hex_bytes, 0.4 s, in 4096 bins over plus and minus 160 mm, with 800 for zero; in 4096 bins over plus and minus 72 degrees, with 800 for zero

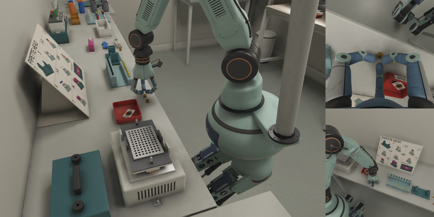R -82 569 900, 0 100 0, 17 0 -99, 14, tips 0 -19 130, 11 6 128, -11 6 128. Base. Camera 587, 0 59 81, 100 0 0

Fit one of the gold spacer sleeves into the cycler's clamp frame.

80B80385B7F27FD800CED800800800800800800800800800800800800
